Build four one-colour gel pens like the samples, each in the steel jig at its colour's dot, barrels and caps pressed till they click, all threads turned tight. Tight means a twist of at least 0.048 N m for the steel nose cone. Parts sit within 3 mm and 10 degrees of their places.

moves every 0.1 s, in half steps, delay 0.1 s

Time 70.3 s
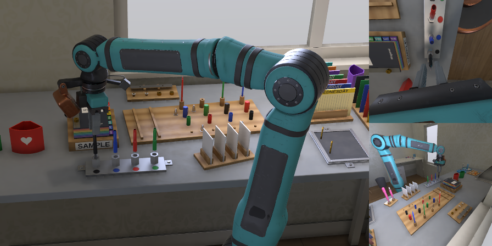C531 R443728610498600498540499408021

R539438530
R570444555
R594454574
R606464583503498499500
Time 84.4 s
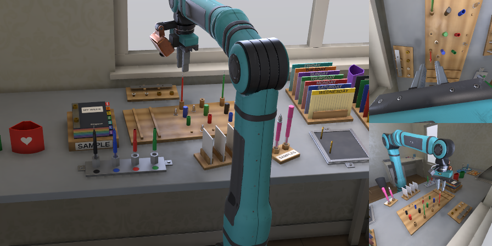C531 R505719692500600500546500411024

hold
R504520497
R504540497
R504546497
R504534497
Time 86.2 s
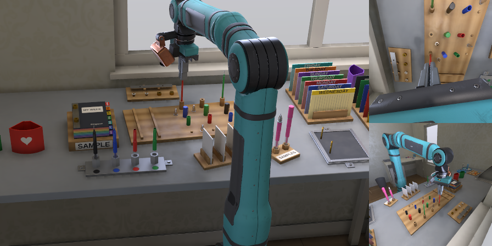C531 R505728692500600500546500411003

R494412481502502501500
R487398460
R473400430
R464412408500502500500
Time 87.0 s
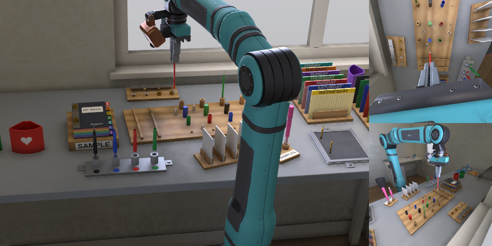C531 R497703673500600501544501410003

R449452375
R447454373499502502500
R448458371499504502500
R448462372
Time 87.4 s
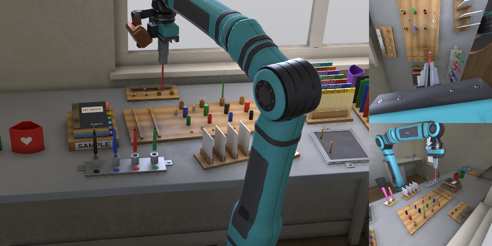C531 R488695653500600501543501410003

R446466369
R445472370497502501500
R445482370
R448496376499504502500
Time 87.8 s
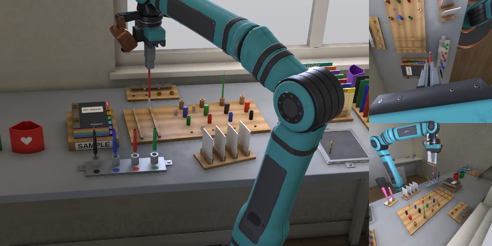C531 R479689631499600501541501409003

R460520403
R475540439
R487538470
hold
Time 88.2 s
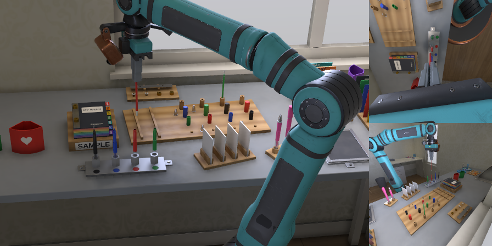C531 R472691614499600501540502408003

hold
hold
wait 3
R501502498498500499500
R501506498
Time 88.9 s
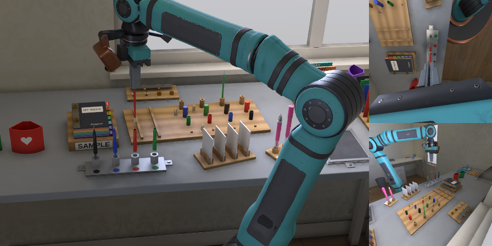C531 R471694613499600501539501408003

R501516498
R501524498
R501524498
R498520499
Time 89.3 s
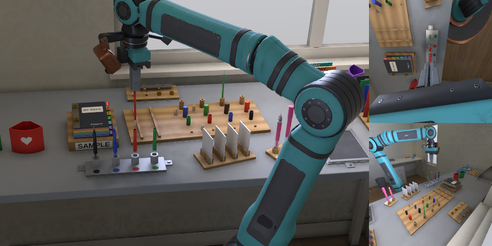C531 R471697613499600500539500408003

R498514499
R499510497
R501508498
R501508498
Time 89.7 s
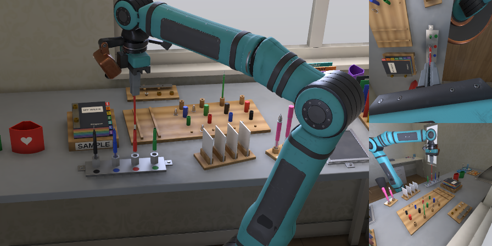C531 R471700613499600500539500408003

hold
hold
hold
hold
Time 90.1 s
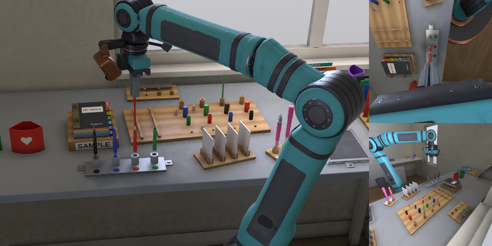C531 R471701614499600500539500408003

R501514498
R501530498
R499554497
R499570497500500500500
R499582497
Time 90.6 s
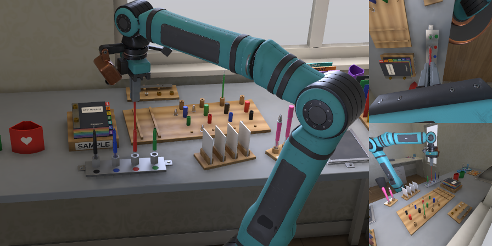C531 R471705614499600500539500408003

R501584498
R501576498
R501566498
R501550498
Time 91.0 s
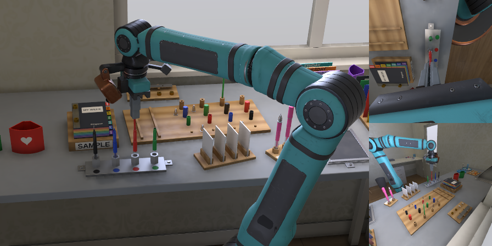C531 R471719614499600499539500408003

R501536498
R499524497
R499514497
hold
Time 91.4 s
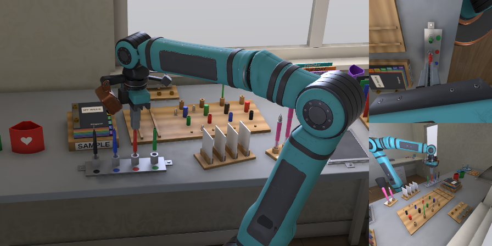C531 R471727614499600500539500408003

R501502498
hold
hold
hold
R501498498500500500518
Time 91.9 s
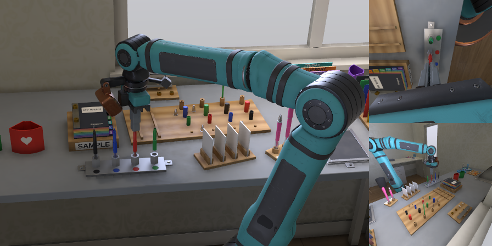C531 R471728614499600500539500408003

hold
hold
hold
hold
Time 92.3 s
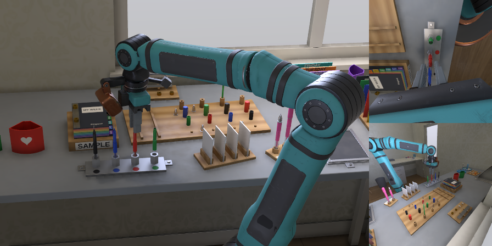C531 R471728614499600499539500408021

hold
hold
R500472500
R506446507500500500503
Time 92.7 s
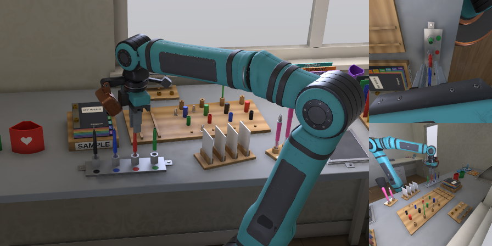C531 R471728614499600499539500408021

R528428532
R550426561500498500500
R571436587
R581450600
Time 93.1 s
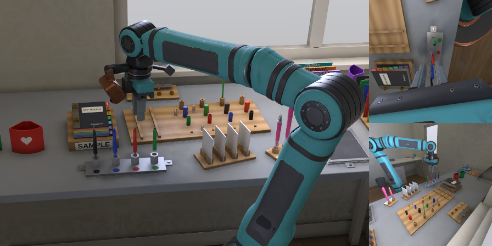C531 R475718618498600499540500408024

R588462608501498498500
R589472609
R590480612501496498500
R592484613
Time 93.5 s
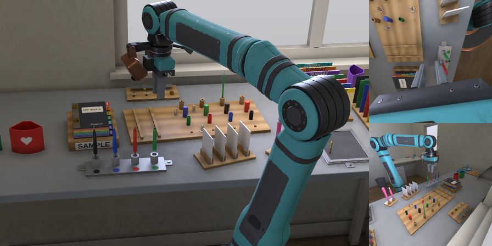C531 R488711636498600499541500409024

R591488614
R593492613503498497500
R593496614
R593498614504498497500
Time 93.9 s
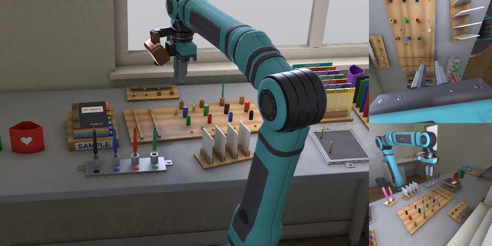C531 R504709655498600499542500409024

R592502614501498498500
R593504613501496498500
R592510613
R593514612
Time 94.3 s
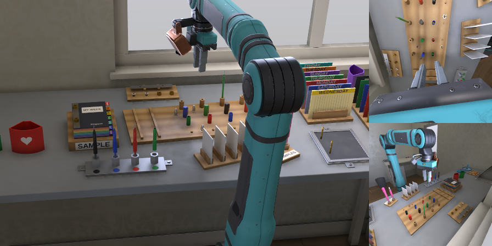C531 R519709674499600499544500410024

R590524611502498496500
R585534604
R564548579
R540554549503498499500
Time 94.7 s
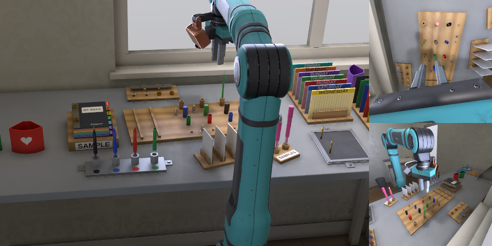C531 R534713693499600499545500411024

R520542523
hold
hold
R501500498500500500500
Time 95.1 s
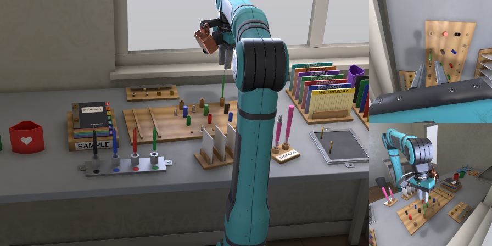C531 R539720700500600500546500411024

hold
hold
R501518498
R502536496
R502542496
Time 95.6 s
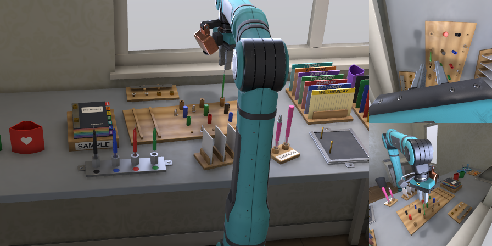C531 R539721700500600500546500411024

R501532498
R501520498
R501510498
R501504498
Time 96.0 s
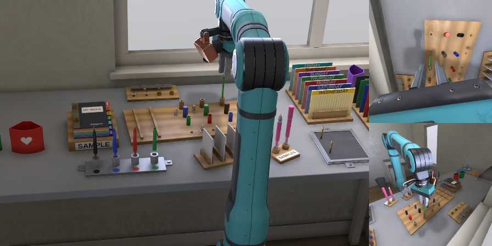C531 R539727700500600500546500411024

hold
hold
R501498498500500500477
hold
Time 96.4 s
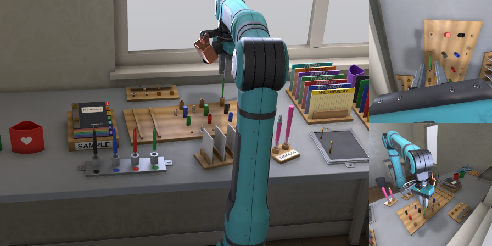C531 R539728700500600500546500411024

hold
hold
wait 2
R501472498
R498444495
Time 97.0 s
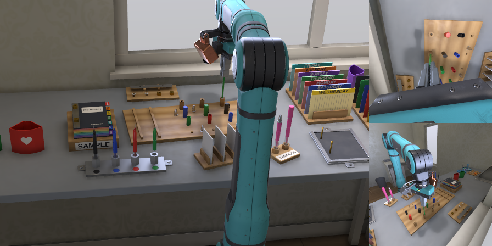C531 R539728700500600500546500411003

R489414481
R477400461500502500500
R460404434
R444418411
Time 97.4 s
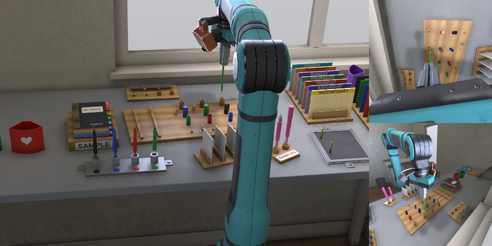C531 R537715696500600500545500411003

R434432395500502500500
R430440389499502502500
R429448386
R429452387499502502500
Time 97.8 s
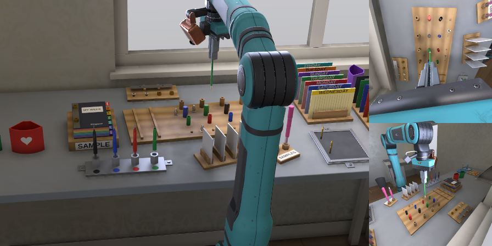C531 R526703679500600500544500410003

R428456384499504502500
R426458382
R426460380
R426464381499502502500
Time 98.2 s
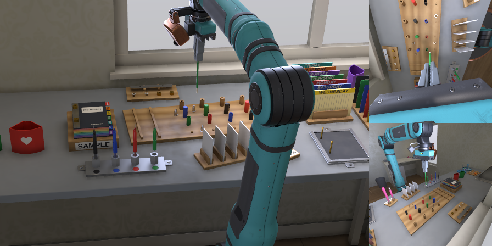C531 R514696660500600501542501409003

R425466381
R425470381499504502500
R424474379
R423480379
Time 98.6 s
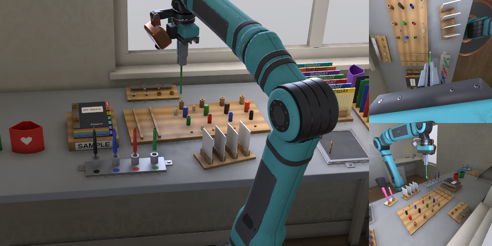C531 R501690640500600501541501409003

R422488380497502503500
R426500386
R443522411
R464540443
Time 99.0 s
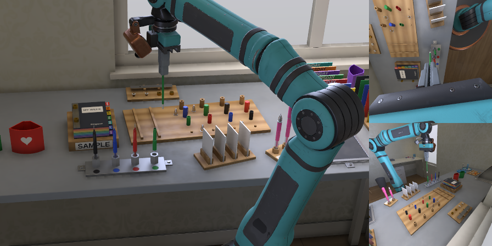C531 R489689621499600500540501408003

R482536470499502502500
hold
hold
hold
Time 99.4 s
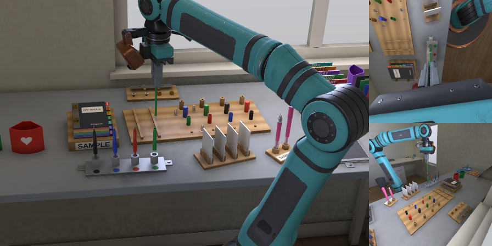C531 R486694616498600500539501408003

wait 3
R498500499
hold
hold
R498502499498500499500
R496506498
R496516498
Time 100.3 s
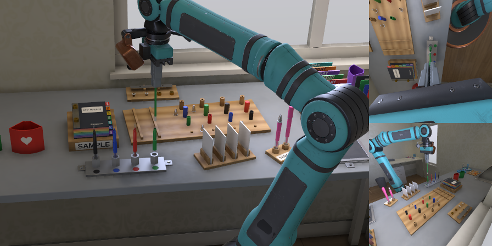C531 R485694616498600499539500408003

R498524499497500501500
R498526499
R501520498
R499514497
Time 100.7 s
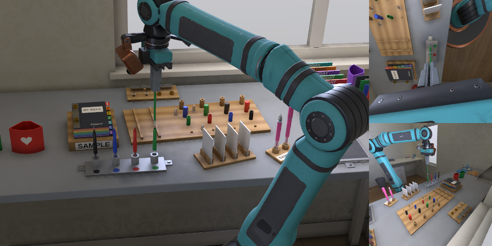C531 R485698616498600498539499408003

R501510498
R499510497
R499508497
R499506497
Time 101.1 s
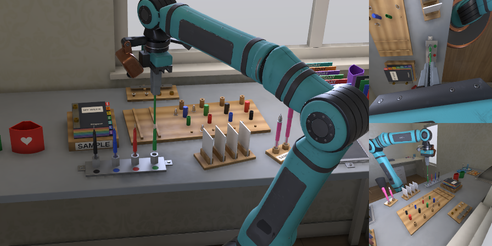C531 R485701616498600498539499408003

hold
hold
hold
R501512498
R499530497
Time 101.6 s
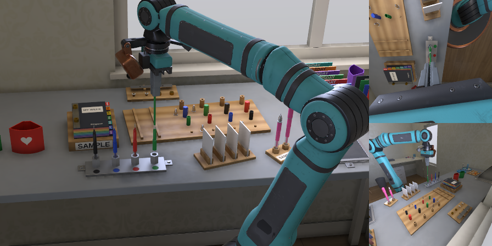C531 R485701616498600498539499408003

R499554497
R499570497
R499582497
R499584497
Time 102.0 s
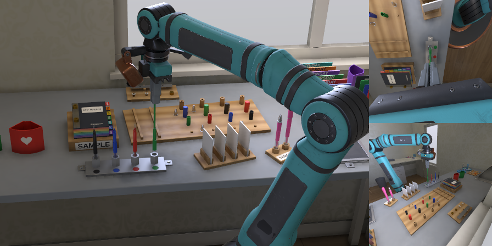C531 R485709616498600498539499408003

R499576497
R499566497
R499550497
R501538498
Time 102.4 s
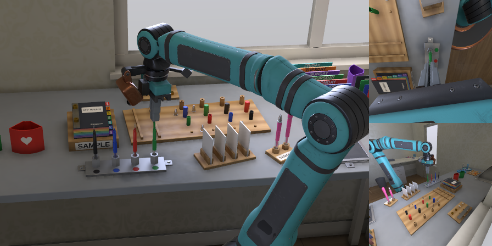C531 R485722616498600498539499408003

R501524498
R501514498
R498506499
hold
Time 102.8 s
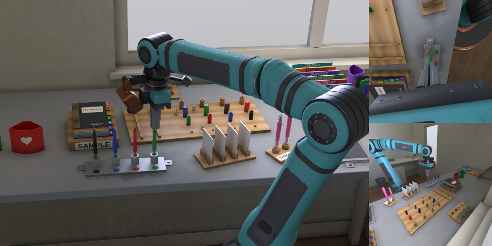C531 R485728616498600498539499408003

hold
hold
R501498498500500500518
hold
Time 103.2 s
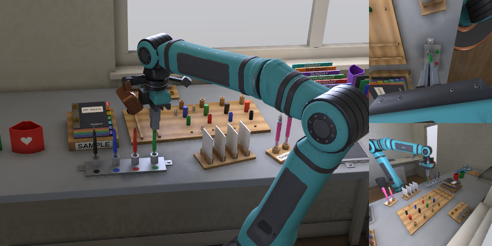C531 R485728616498600498539499408004

hold
hold
hold
hold
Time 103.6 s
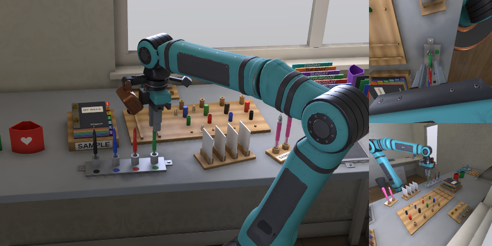C531 R485728616498600498539499408021

hold
R500476500
R507456505501500498506
R535448526503502499500
R564458549501504498500
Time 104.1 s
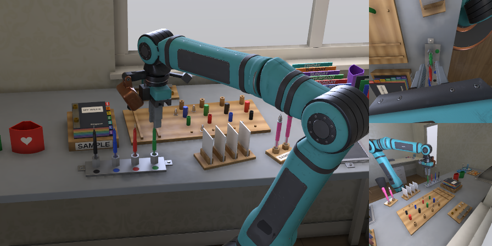C531 R485724617498600498539499408027

R588476568502506501500
R600492578500508500500
R603502581501508498500
R604508584501508498500
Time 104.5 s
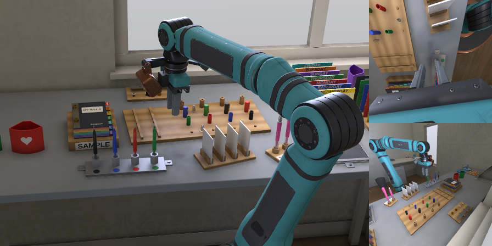C531 R499720628498600498536499407027

R604514582503506497500
R606518584503506497500
R605522582503506497500
R605524583501508496500
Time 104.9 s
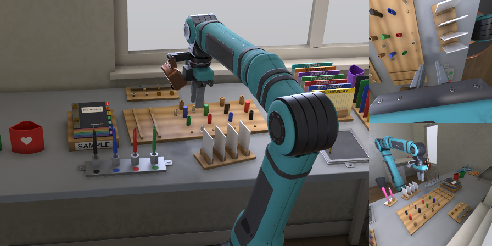C531 R517723642498600499532499405027

R603526581501508498500
R604528580501508498500
R603532580503508499500
R603534581503506497500
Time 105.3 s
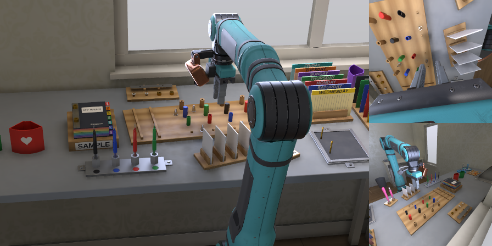C531 R534727656498600499528499404027

R602538579503506497500
R601542579501506496500
R596550575501508498500
R588558568500508498500
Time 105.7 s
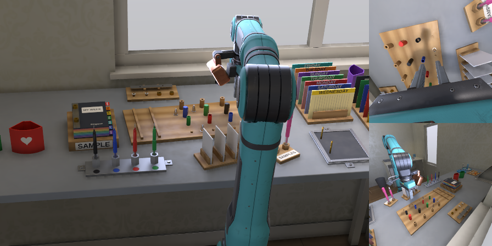C531 R551734670499600500524500403027

R564564549
R540562530
R518544512
hold
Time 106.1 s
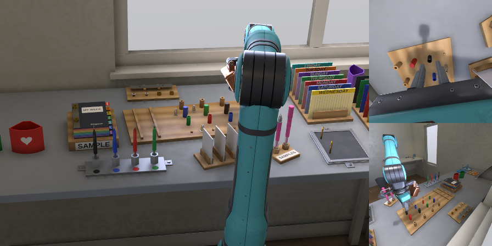C531 R561744678499600499521500402027

hold
hold
hold
R498514500
R498528500
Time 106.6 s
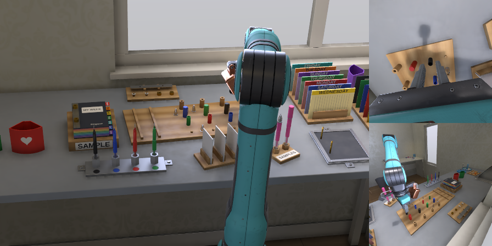C531 R562746678500600500521500402027

R498534498
R500528498
R500518498
R500510498
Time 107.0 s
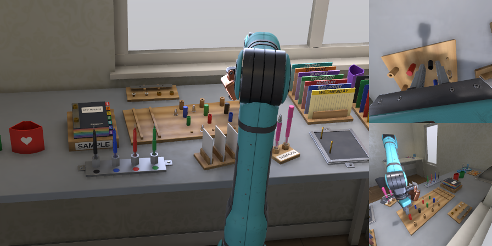C531 R561751678500600500521500402027

hold
hold
hold
R500498498500500500474
hold
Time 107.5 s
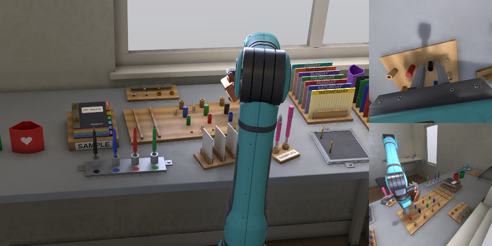C531 R561752678500600500521500402027

hold
hold
R498498500
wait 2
R500498498
hold
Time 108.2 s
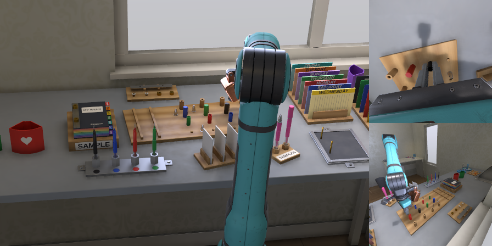C531 R561752678500600500521500402012

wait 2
R500474498
R495448495
R473424484
R446416468500502498500
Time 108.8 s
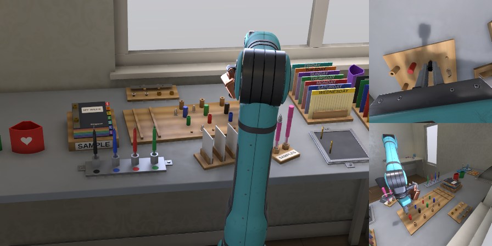C531 R561748678500600500521500402012

R417422451
R401432440500502500500
R391444434500502502500
R388452432500502502500
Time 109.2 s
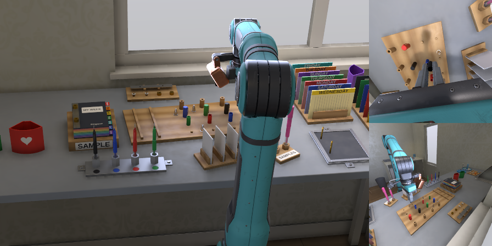C531 R547735670501600500520500402012

R384454431
R383458432500502502500
R381460431
R381462430500502502500
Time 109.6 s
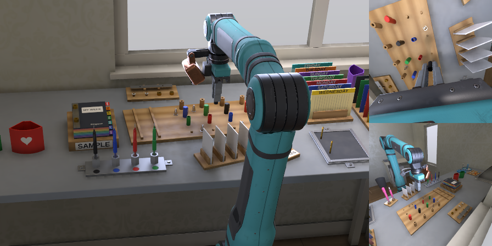C531 R528728659501600500519500402012

R381464428
R381464428500502502500
R381466429
R381468431498502502500
